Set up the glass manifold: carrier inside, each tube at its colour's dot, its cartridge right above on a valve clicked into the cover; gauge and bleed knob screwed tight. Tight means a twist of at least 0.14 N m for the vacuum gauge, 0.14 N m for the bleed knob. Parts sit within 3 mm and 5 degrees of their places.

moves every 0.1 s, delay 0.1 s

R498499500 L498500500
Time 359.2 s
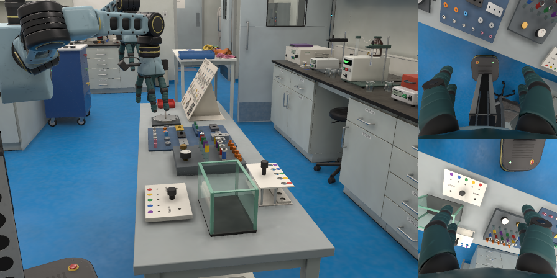C519 R456565526500600500451500587112t519434631i519566631m481566631r481434631e408509466 L427550610500600500549500413112t519566631i519434631m481434631r481566631e376516663

B500498499
B502493496
L499499500 B504486492
B505479488
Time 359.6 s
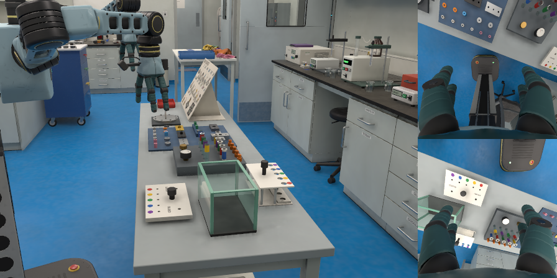C519 R456565524500600500452500588112t519434631i519566631m481566631r481434631e408509464 L427550609500600500549500413112t519566631i519434631m481434631r481566631e377516662

B506472484
B508465480
B509459477
B510455474
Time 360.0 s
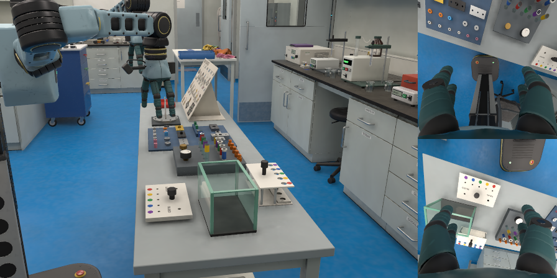C519 R464565507500600500457500590112t519434631i519566631m481566631r481434631e412509452 L439550592500600500543500410112t519566631i519434631m481434631r481566631e390516651

R499500499 B510451471
B511447469
B512443467
B512441466
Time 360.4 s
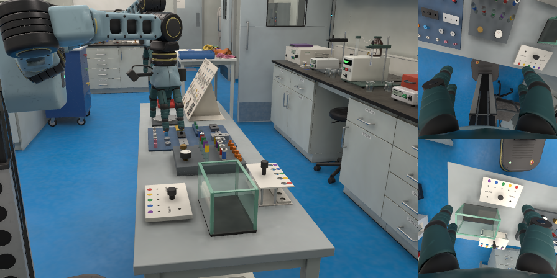C519 R473565478500600500465500594112t519434631i519566631m481566631r481434631e415509429 L456550565500600500535500406112t519566631i519434631m481434631r481566631e411516629

B512440466
B513440465
B513440465
B512441466
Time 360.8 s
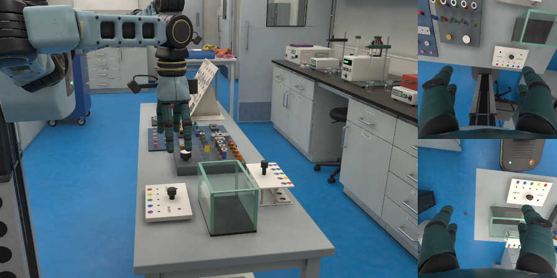C519 R479565446500600500474500597112t519434631i519566631m481566631r481434631e418509401 L471550535500600500526501404112t519566631i519434631m481434631r481566631e434516600

B512443468
B511447470
B510451472
B510455474
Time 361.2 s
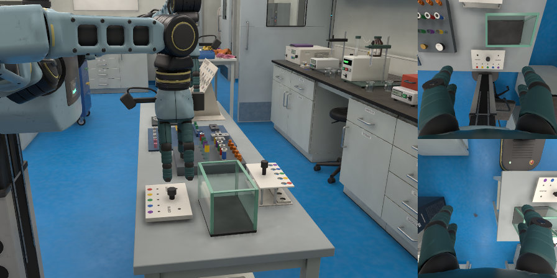C519 R483565409500600500485500599112t519434631i519566631m481566631r481434631e417509373 L485550498500600501516501401112t519566631i519434631m481434631r481566631e453516570

B509460477
B508466480
B506472483
B505478487
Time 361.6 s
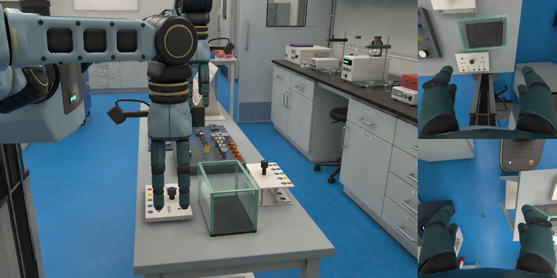C519 R483565386500600500491500600112t519434631i519566631m481566631r481434631e415509354 L491550475500600501509501400112t519566631i519434631m481434631r481566631e465516548

B503485492
B502493496
hold
hold
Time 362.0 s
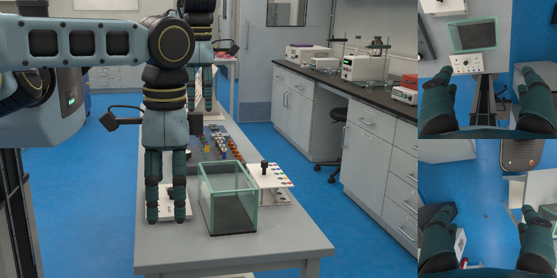C519 R483565379500600500494500600112t519434631i519566631m481566631r481434631e414509346 L492550468500600501507501400112t519566631i519434631m481434631r481566631e470516539

hold
hold
hold
hold
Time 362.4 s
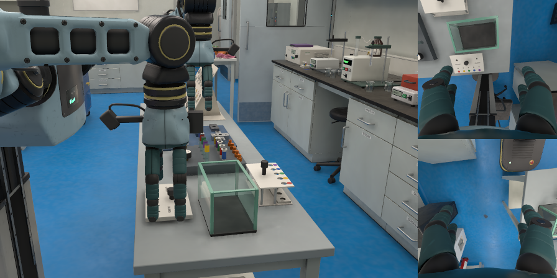C519 R483565380500600500493500600112t519434631i519566631m481566631r481434631e414509347 L492550469500600500507500400112t519566631i519434631m481434631r481566631e470516538

hold
hold
hold
L498500499499500500500
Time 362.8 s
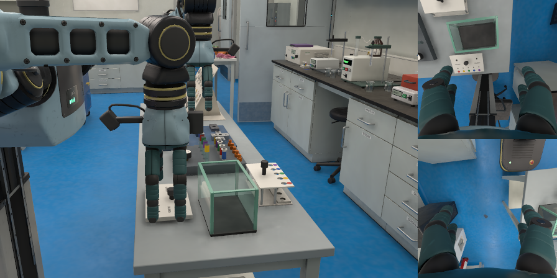C519 R483565380500600500493500600112t519434631i519566631m481566631r481434631e414509347 L492550469500600500507500400112t519566631i519434631m481434631r481566631e470516538

L497501496496500501500e500501502
L494503492492500503500e499500506
L492504488486500505500e499501511
L489504483481500508500e498501515
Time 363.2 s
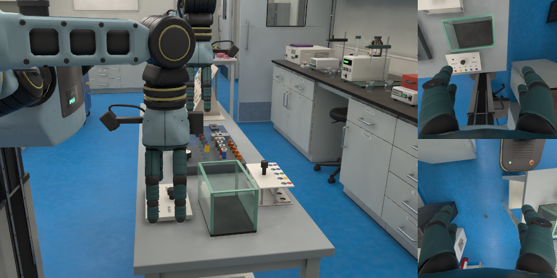C519 R483565379500600500493500600112t519434631i519566631m481566631r481434631e414509346 L492550466498600495507495400112t519566631i519434631m481434631r481566631e470516539

L486501478476498510500e497502519
L484496473470496512500e496502523
L484489469465493515500e494502527
L485480467461489518500e493504529
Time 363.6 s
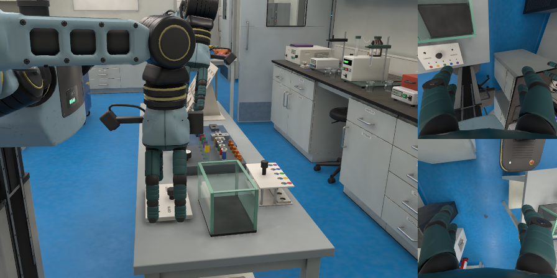C519 R483565380500600500493500600112t519434631i519566631m481566631r481434631e414509347 L487551458488594468511469406112t519566631i519434631m481434631r481566631e469516545

L490469468457483520500e491505532
L499458472454477522500e488505536
L512449480452471524500e486508538
L529443492451465527500e483508539
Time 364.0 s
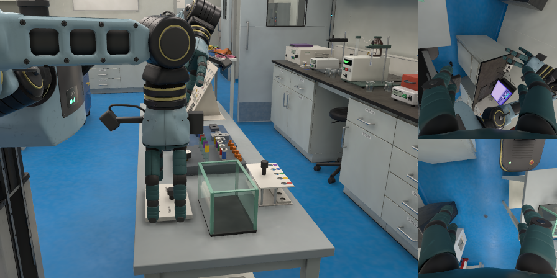C519 R483565380500600500493500600112t519434631i519566631m481566631r481434631e414509346 L485540445482564425537434434112t519566631i519434631m481434631r481566631e465517555

L547442508452459528500e480508540
L565448527454452530500e478509539
L579460550457446531500e475510539
L587479573461440533500
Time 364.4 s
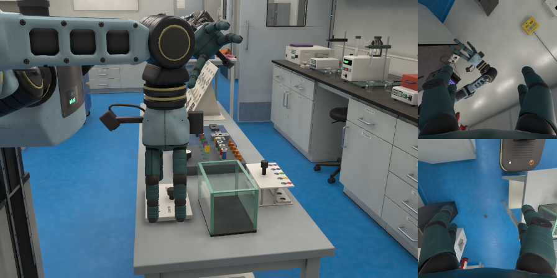C519 R483565380500600500493500600112t519434631i519566631m481566631r481434631e414509346 L501520447512514402575434500112t519566631i519434631m481434631r481566631e459518567

L587503596467436534500e470512537
L579527615473434536500
L562550629478433537500
L541566638483433539500
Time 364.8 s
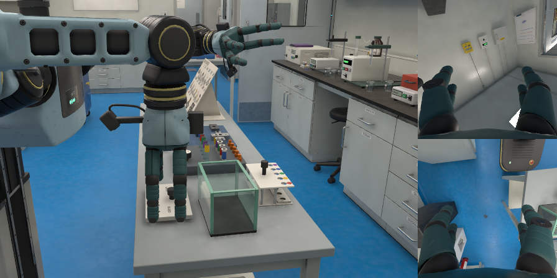C519 R483565380500600500493500600112t519434631i519566631m481566631r481434631e414509346 L527519474566496425571470564112t519566631i519434631m481434631r481566631e449521580

L517574642485433541500
L493575639484435542500
L472571630483437542500
L454564616484440539500
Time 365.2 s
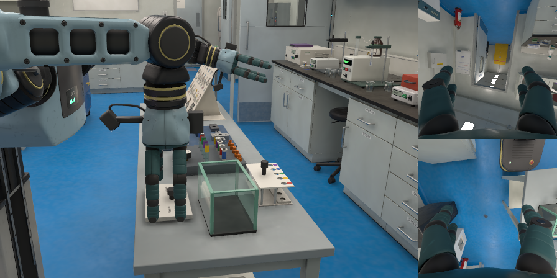C519 R483565380500600500493500600112t519434631i519566631m481566631r481434631e414509346 L536545526595530495502511599112t519566631i519434631m481434631r481566631e438525589

L442554598486444536500
L435544580489450533500
L434534562491456529500
L439525547494464525500
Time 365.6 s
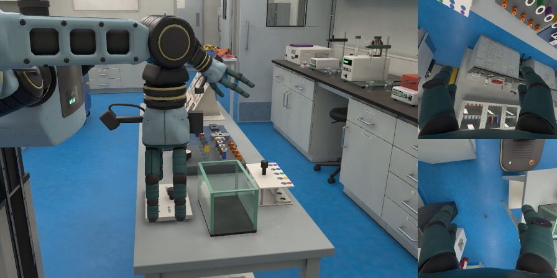C519 R483565380500600500493500600112t519434631i519566631m481566631r481434631e414509346 L516563559565566537440515578112t519566631i519434631m481434631r481566631e428527593

L447517534496471521500
L459510523498479516500
L473505514499486511500
L485502508
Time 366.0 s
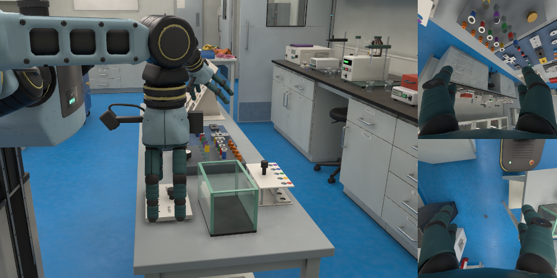C519 R483565380500600500493500600112t519434631i519566631m481566631r481434631e414509346 L499569570536579549417503556112t519566631i519434631m481434631r481566631e424528595

hold
hold
hold
L499500500
hold
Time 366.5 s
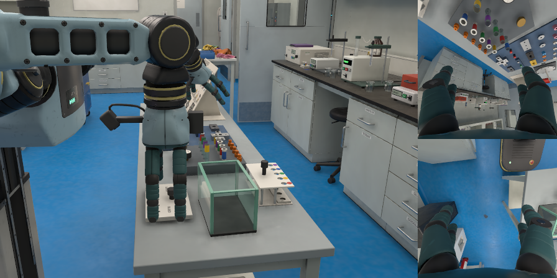C519 R483565380500600500493500600112t519434631i519566631m481566631r481434631e414509346 L497570571531581550414500552112t519566631i519434631m481434631r481566631e423528595

hold
hold
L498499500
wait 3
L499498500t500495500i500505500m500505500r500495500
Lt500488500i500512500m500512500r500488500
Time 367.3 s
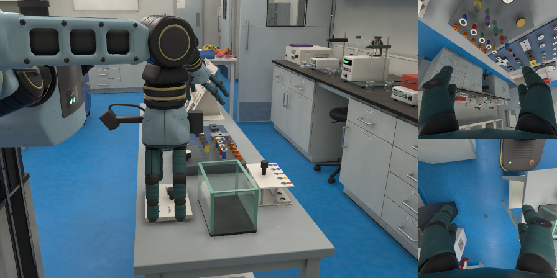C519 R483565380500600500493500600112t519434631i519566631m481566631r481434631e414509346 L496570571531581550414500552112t519566631i519434631m481434631r481566631e423528595

L499505501t500488500i500512500m500512500r500488500
L499516501t500489500i500511500m500511500r500489500e501501499
L499531501t500489500i500511500m500511500r500489500e501504500
L499544500t500489500i500511500m500511500r500489500e503507499
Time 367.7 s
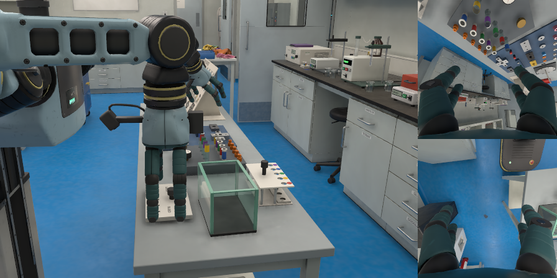C519 R483565380500600500493500600112t519434631i519566631m481566631r481434631e414509346 L497573571531581551414500552087t519551631i519447631m481447631r481552631e423528595

L499554500t500489500i500511500m500511500r500489500
L499557500t500489500i500511500m500511500r500489500
L498551500t500489500i500511500m500511500r500489500
L498542500t500488500i500511500m500511500r500489500
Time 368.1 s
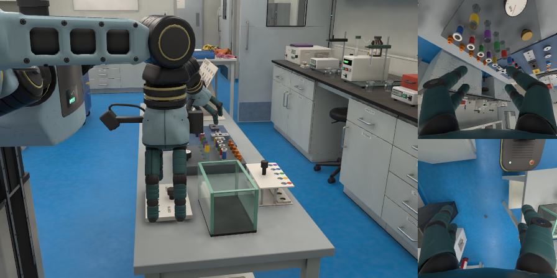C519 R483565380500600500493500600112t519434631i519566631m481566631r481434631e414509346 L497590571530581551414500551061t519537631i519460631m481460631r481540632e425531595

L498531500t500488500i500512500m500512500r500489500
L498521500t500488500i500512500m500512500r500488500
L499514500t500494500i500512500m500512500r500488500
L499509500t500496499i500506499m500506499r500494499
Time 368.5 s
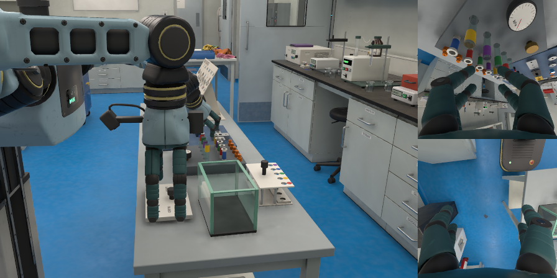C519 R483565380500600500493500600112t519434631i519566631m481566631r481434631e414509346 L496600571530581551414500551033t519523632i519474632m481474632r481527632e426534594

Lt500496499i500504499m500504499r500496499
Lt500492498i500511497m500511497r500489497
Lt500498500i500505499m500505499r500495499
Lt500502501i500500501m500500501r500500501
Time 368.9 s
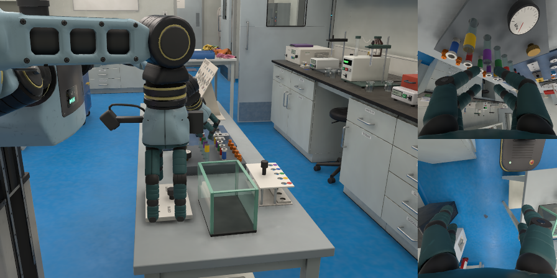C519 R483565380500600500493500600112t519434631i519566631m481566631r481434631e414509346 L497602571531581550414500552021t519518630i519480631m481480631r481520631e427535594

Lt500504501r500504501
hold
L499502500i500498500m500498500
L500506500
L500510500
